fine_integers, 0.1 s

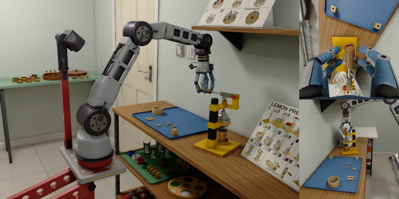R 909 -28 1098, 4 -12 -99, 95 31 0, 44, tips 19 -29 147, 18 31 147, -18 30 146, -18 -28 147. Base. Camera -99 -1177 1449, 49 83 -26, 87 -50 1
90895,-2796,109774,17785,24581,-1130,4362,1865,-2894,14703,1842,3068,14704,-1842,3016,14648,-1842,-2773,14660,0,0,0

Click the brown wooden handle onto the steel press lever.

90895,-2785,109776,17785,24581,-1129,4398,1866,-2997,14701,1842,2967,14703,-1842,3066,14646,-1842,-2965,14654,0,4,4
